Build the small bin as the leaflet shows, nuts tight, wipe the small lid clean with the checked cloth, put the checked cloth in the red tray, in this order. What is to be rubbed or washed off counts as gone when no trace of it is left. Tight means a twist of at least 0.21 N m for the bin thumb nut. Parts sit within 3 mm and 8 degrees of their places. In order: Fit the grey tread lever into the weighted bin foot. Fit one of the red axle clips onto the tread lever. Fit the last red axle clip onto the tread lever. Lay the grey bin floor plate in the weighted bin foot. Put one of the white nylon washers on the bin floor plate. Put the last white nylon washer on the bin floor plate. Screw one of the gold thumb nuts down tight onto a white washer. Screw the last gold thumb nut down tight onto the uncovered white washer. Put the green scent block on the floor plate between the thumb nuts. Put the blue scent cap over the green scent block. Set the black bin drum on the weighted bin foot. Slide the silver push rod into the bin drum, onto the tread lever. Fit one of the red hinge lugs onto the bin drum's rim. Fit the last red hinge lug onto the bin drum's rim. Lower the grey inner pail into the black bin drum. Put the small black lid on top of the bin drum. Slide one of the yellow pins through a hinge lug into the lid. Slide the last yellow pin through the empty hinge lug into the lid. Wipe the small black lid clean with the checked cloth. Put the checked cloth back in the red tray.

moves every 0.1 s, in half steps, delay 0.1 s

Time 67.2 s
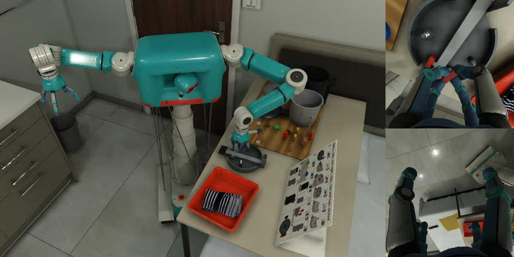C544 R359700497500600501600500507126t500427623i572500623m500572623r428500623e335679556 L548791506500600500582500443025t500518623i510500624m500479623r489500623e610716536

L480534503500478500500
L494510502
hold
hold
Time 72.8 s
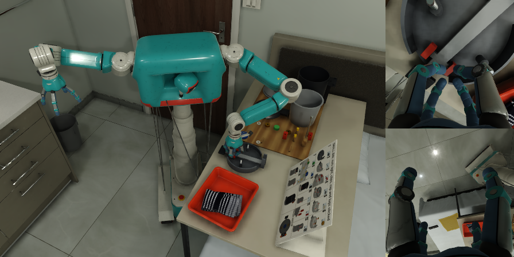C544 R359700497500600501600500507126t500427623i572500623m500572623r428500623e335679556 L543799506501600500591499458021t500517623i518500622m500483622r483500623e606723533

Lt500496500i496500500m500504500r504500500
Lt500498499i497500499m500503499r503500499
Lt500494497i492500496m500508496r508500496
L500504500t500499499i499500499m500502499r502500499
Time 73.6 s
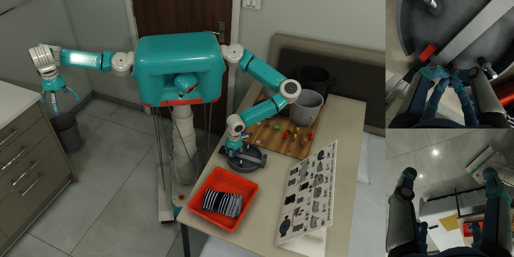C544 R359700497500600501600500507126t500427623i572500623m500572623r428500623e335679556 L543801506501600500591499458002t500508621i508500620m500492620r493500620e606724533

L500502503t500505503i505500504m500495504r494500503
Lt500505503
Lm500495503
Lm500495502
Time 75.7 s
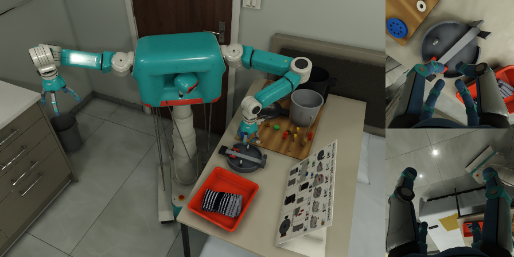C544 R359700497500600501600500507126t500427623i572500623m500572623r428500623e335679556 L561774507501600500591499458031t500522623i521500623m500478623r478500623e618702547

L532486503
L510494500
hold
hold
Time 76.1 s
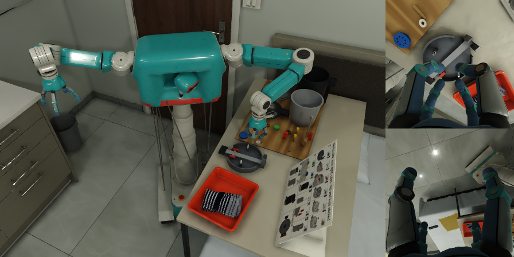C544 R359700497500600501600500507126t500427623i572500623m500572623r428500623e335679557 L568770508500600500591500458031t500522623i521500623m500478623r478500623e620697553

B500500501
B500500507
B500500519
B500500535
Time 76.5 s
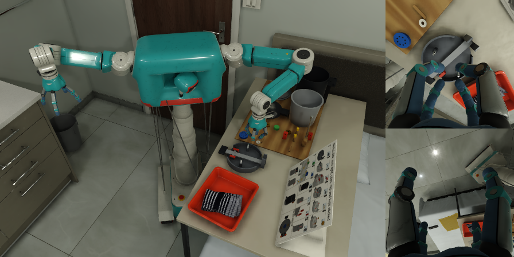C544 R359700496500600501600500508126t500427623i572500623m500572623r428500623e335679556 L569770508501600500591500458031t500522623i521500623m500478623r478500623e620697554

R501498502 L501498504 B500501548
R503498498 L502498503 B500502557
B500503566
L501498502 B500504573
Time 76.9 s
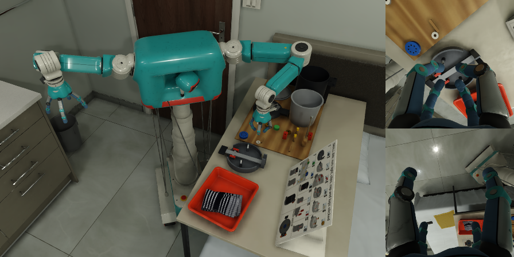C544 R370700482500600501598500520126t500427623i572500623m500572623r428500623e339679538 L577770520501600500595499470031t500522623i521500623m500478623r478500623e622697572

B500507575
B500509574
R502498499 B500510570
B501512564
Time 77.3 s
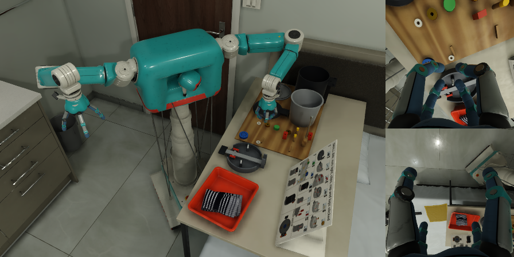C544 R393700461500600501591500541126t500427623i572500623m500572623r428500623e350679508 L587770543501600500600499491031t500522623i521500623m500478623r478500623e620697603

B501514556
R500498500 B500516542
B499517529
R496498502 B499519517
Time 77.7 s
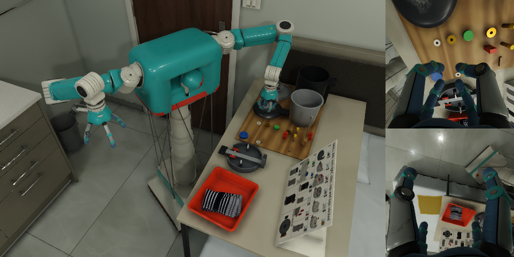C544 R416700447500600501583500556126t500427623i572500623m500572623r428500623e365679486 L592770561500600500600500508031t500522623i521500623m500478623r478500623e614697627

L500498500
R498496504 L500498500
hold
hold
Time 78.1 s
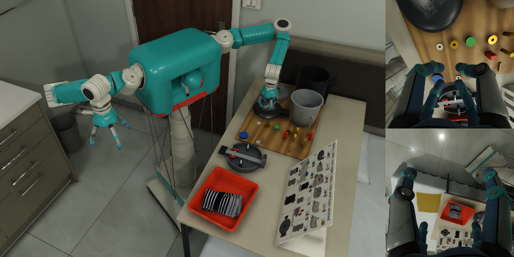C544 R420700445500600501581500558126t500427623i572500623m500572623r428500623e368679483 L592770564500600500599500512031t500522623i521500623m500478623r478500623e612697630

R498498500
hold
hold
B500500500
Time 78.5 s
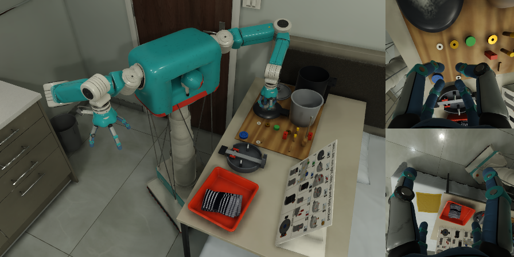C544 R419700445500600501581500558126t500427623i572500623m500572623r428500623e367679483 L592770564500600500599499512031t500522623i521500623m500478623r478500623e612697630

Le500514504
Le501530508
Re500500500 Le499538508
R498496504 Le499538510
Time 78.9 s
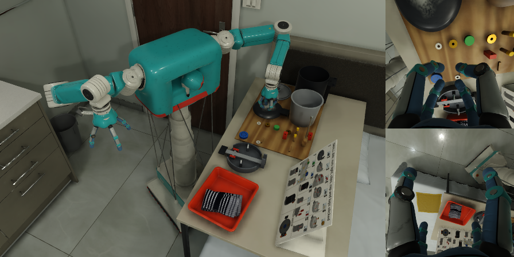C544 R419700444500600501581500558126t500427623i572500623m500572623r428500623e367679483 L593770563500600501599500511031t500522623i521500623m500478623r478500623e613700630

Re502500498 L500498502e497544510
Le495550509
L500498502e495548509
Le492554505
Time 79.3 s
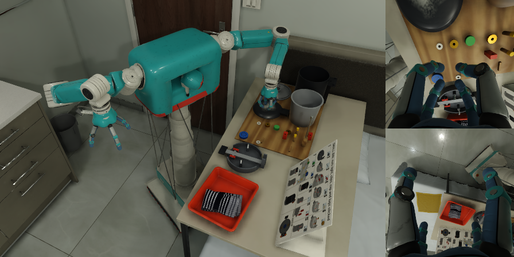C544 R419700445500600501581500558126t500427623i572500623m500572623r428500623e367678483 L592770563500600501599499511031t500522623i521500623m500478623r478500623e612710632

Le490560501
Le490554501
Le492536501
hold
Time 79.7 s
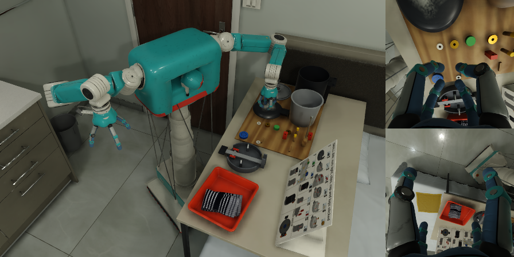C544 R419700445500600501581500558126t500427623i572500623m500572623r428500623e367679483 L592770564501600501599499511031t500522623i521500623m500478623r478500623e610721633

hold
R498498502
L500498498
L500492500t500504500i505500500m500496500r496500500
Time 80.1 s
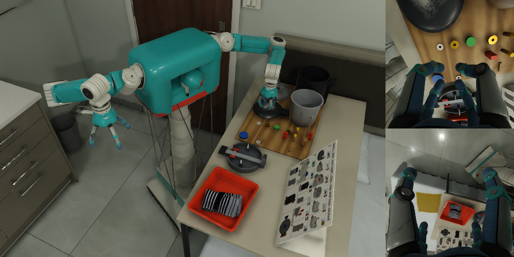C544 R419700445500600501581500558126t500427623i572500623m500572623r428500623e367679483 L592770564501600501599499511031t500522623i521500623m500478623r478500623e609723633

L500464504500498500500t500513500i514500500m500487500r487500500
L503434510500496500500t500516500i517500500m500484500r484500500
L511420527500496500500
L521422548500494500500
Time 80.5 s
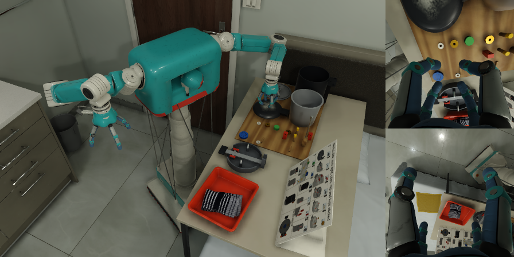C544 R419700445500600501581500558126t500427623i572500623m500572623r428500623e367679483 L592763565501600501599499513050t500533623i531500623m500469623r469500623e610719633

L529438572498494502500
L532458583498494502500
L527478568500496500500m500499500e457394574
R498498500 L519490546e456382540
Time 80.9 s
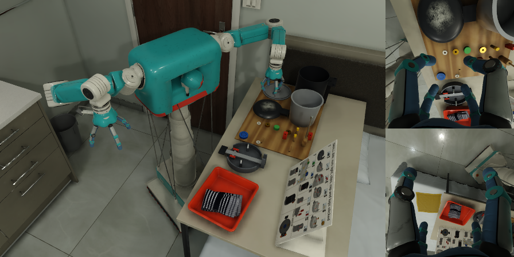C544 R419700445500600501581500559126t500427623i572500623m500572623r428500623e367679483 L598750579500600500599500517063t500539623i539500623m500462623r462500623e606700650

L513496533500498500500e447350511
L511498531e432326480
L513496533500498500500e435362470
L518498542500496500500e446414483
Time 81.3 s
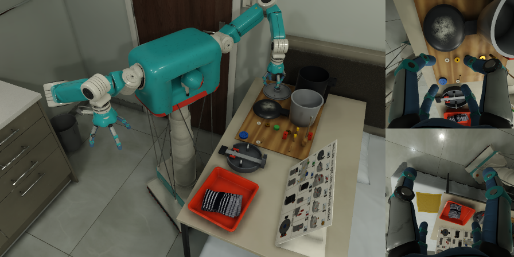C544 R419700445500600501581500558126t500427623i572500623m500572623r428500623e367679483 L601749587500600500598500518064t500539623i539500623m500461623r462500623e594669654

L533502567
L539510589500496498500
L537518595500494498500
L537524593500494500500
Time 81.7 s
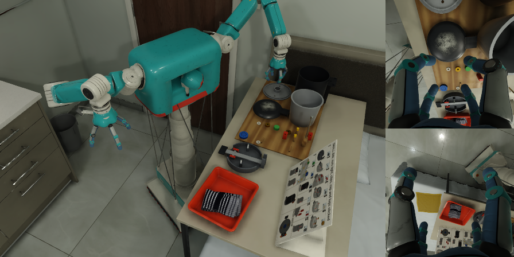C544 R419700445500600501581500559126t500427623i572500623m500572623r428500623e367679483 L607750601500600500598500521064t500539623i539500623m500461623r462500623e582654653

L539530593502496500500
L537536591502496500500
L534542587500496500500
L532548581500494500500
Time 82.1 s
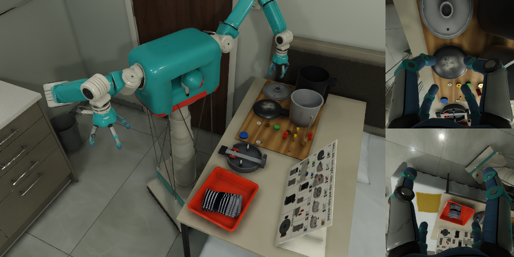C544 R419700445500600501581500559126t500427623i572500623m500572623r428500623e367679483 L616757621500600500597500525064t500539623i539500623m500461623r462500623e578653656

L531558577502494500500
L527570568502494500500
L521582554500496500500
L514586539500496500500
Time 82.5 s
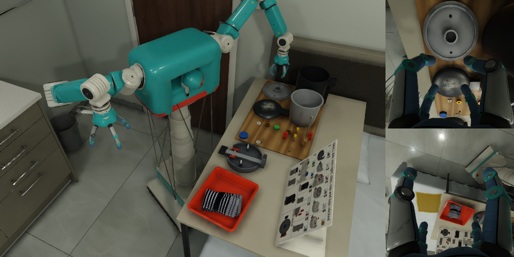C544 R419700445500600501581500558126t500427623i572500623m500572623r428500623e367679483 L622770637500600500596500529064t500539623i539500623m500461623r462500623e583660658

L508582521500496500500
L503564510500496498500
L500532504
hold
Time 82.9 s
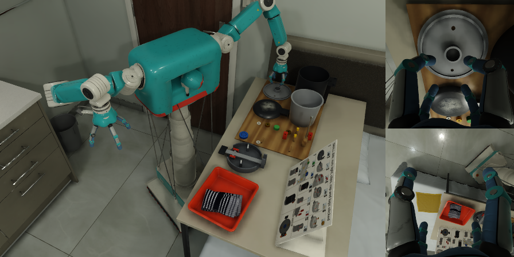C544 R419700445500600501581500558126t500427623i572500623m500572623r428500623e367679483 L625787643499600499595501531064t500539623i539500623m500461623r462500623e592672659

hold
hold
hold
L509518505502502500500
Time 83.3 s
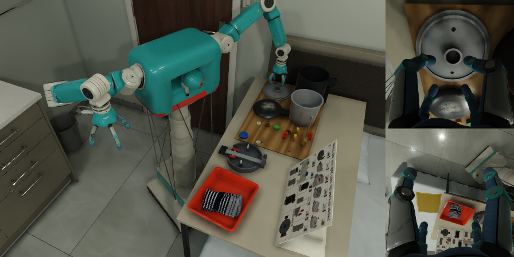C544 R419700445500600501581500558126t500427623i572500623m500572623r428500623e367679483 L625788643500600499595500532064t500539623i539500623m500461623r462500623e592672659

L517538510
L515550509
L509550505
L502542500
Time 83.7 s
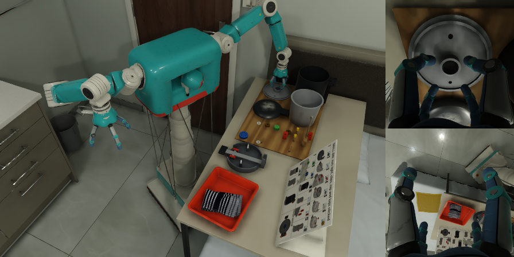C544 R419700445500600501581500559126t500427623i572500623m500572623r428500623e367679483 L627797644500600500595500531064t500539623i539500623m500461623r462500623e595679660

L500530500
L498516500
hold
hold
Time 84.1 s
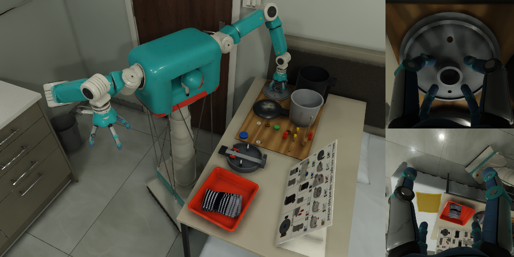C544 R419700445500600501581500558126t500427623i572500623m500572623r428500623e367679483 L627803644500600500595500531064t500539623i539500623m500461623r462500623e597686660

Lt500496500i495500500m500504500r504500500
L500498502t500495500m500505500r505500500
Lt500495500i495500500m500505500
Lt500495500i495500500m500505500r505500500
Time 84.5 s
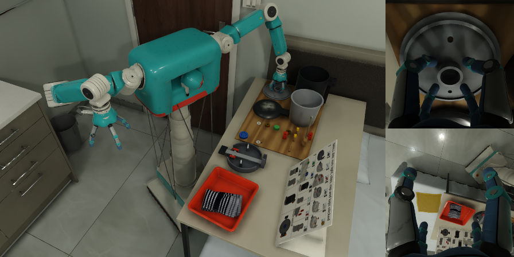C544 R419700445500600501581500558126t500427623i572500623m500572623r428500623e367679483 L627803644500600500595500531057t500535623i535500623m500465623r465500623e597686660

Lt500495500i494500500m500505500r505500500
L500498500t500495500i494500500m500505500r505500500
Lt500495500i494500500m500505500r505500500
Lt500495500i494500500m500505500r505500500
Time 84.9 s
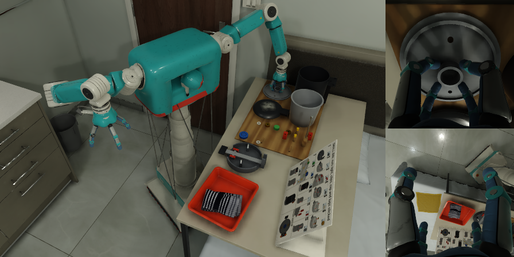C544 R419700445500600501581500558126t500427623i572500623m500572623r428500623e367679483 L627803644500600500595500531046t500529623i529500623m500470623r470500623e597686660

Lt500495500i494500500m500505500r505500500
Lt500495500i494500500m500505500r505500500
Lt500500499i499500500m500505500r501500500
Lt500496498i494500497m500505498r505500498
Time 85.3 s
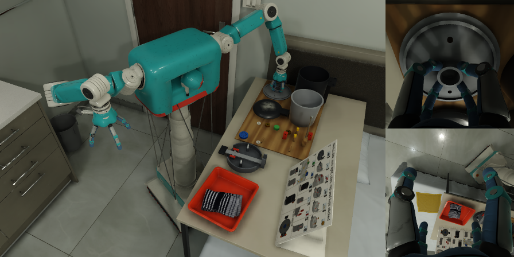C544 R419700445500600501581500558126t500427623i572500623m500572623r428500623e367679483 L628803644500600500595500531038t500525624i525500624m500474624r474500624e597686660

Lt500489496i484500493m500514494r515500494
Lt500483493i476500488m500522489r523500489
Lt500482492i475500487m500524488r525500488
hold
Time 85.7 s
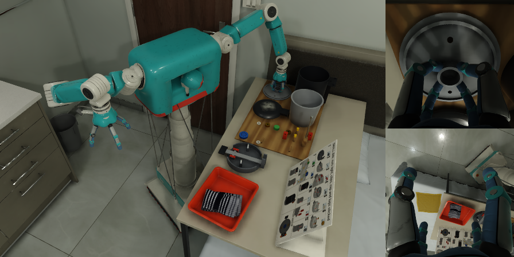C544 R419700445500600501581500558126t500427623i572500623m500572623r428500623e367679483 L627803644500600500595500531035t500524623i524500623m500476623r475500623e597686660

hold
hold
hold
hold
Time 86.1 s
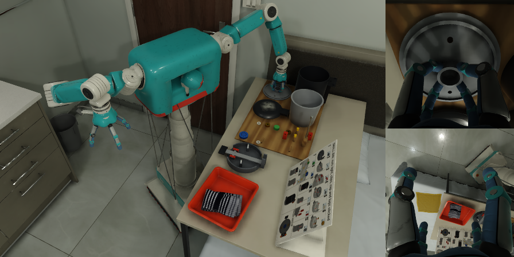C544 R419700445500600501581500558126t500427623i572500623m500572623r428500623e367679483 L627803644500600500595500531035t500524623i523500623m500476623r475500623e597686660

L500494500
hold
hold
L498498500
